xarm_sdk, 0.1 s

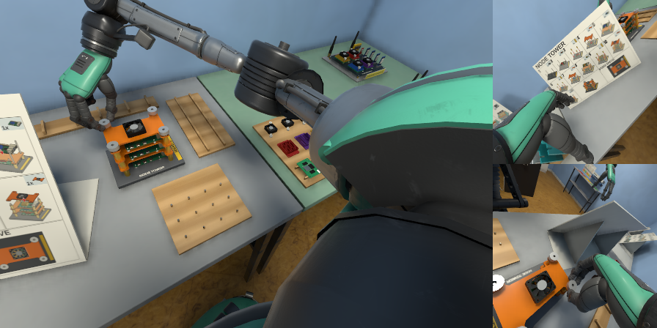R 582 -145 119, -1 1 -100, -22 98 2, 14, tips 14 33 123, 24 63 125, 6 62 124, -10 40 63, -21 40 57. L 383 371 213, 0 0 -100, -88 48 0, 96, tips 15 12 123, 21 -106 124, 4 -106 125, -13 -107 122, -28 -104 102. Base. Head -46 46. Camera 111 -58 484, 39 -50 -78, -71 -70 9
right.set_servo_cartesian([582.2, -145.0, 118.6, 179.1, -0.4, -167.4])
right.set_gripper_position(128)
right.move_thumb(14.5, 33.2, 122.9)
right.move_index(24.1, 62.9, 125.1)
right.move_middle(6.5, 62.3, 123.9)
right.move_ring(-9.8, 40.2, 63.1)
right.move_little(-20.9, 39.9, 57.1)
left.set_servo_cartesian([383.2, 371.1, 213.4, 179.8, 0.0, -118.4])
left.set_gripper_position(850)
left.move_thumb(15.1, 12.0, 123.1)
left.move_index(21.1, -105.7, 124.2)
left.move_middle(4.0, -106.2, 125.3)
left.move_ring(-12.5, -106.9, 121.5)
left.move_little(-28.1, -104.4, 102.2)
base.move(0.0, 0.0, 0.0)
head.move(-45.8, 46.1)

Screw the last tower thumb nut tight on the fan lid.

right.set_servo_cartesian([581.1, -145.0, 119.3, 179.4, 0.0, -193.4])
right.set_gripper_position(0)
right.move_thumb(16.5, 39.2, 121.9)
right.move_index(23.0, 56.0, 123.1)
right.move_middle(6.4, 59.4, 123.0)
right.move_ring(-9.8, 40.2, 60.8)
right.move_little(-20.4, 40.1, 55.9)
left.set_servo_cartesian([383.2, 371.5, 213.2, 179.8, 0.0, -118.4])
